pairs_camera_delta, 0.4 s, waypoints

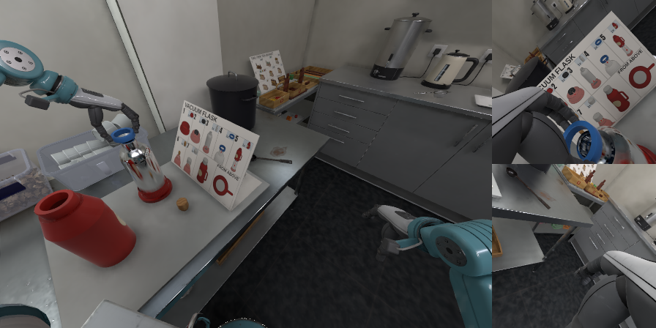R 347 191 455, 0 73 68, 25 -66 71, 96, tips 15 -12 123, 21 106 124, 4 106 125. L -374 -94 508, 0 74 68, -70 49 -53, 54, tips 15 -11 124, 21 -80 125, 4 -81 125. Base. Head 14 43. Camera 573, 0 -73 -68

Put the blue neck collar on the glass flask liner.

R: position x=+0 y=+0 z=+0 | L: position x=+0 y=+1 z=+2 rotation rx=+0.4 ry=+0.1 rz=-0.3 grip=-14 thumb thumb_x=+2 thumb_y=-21 thumb_z=-3 index index_x=+0 index_y=+12 index_z=-1 middle middle_x=+0 middle_y=+9 middle_z=-2 | base forward=+0 left=+0 turn_left=+0.0
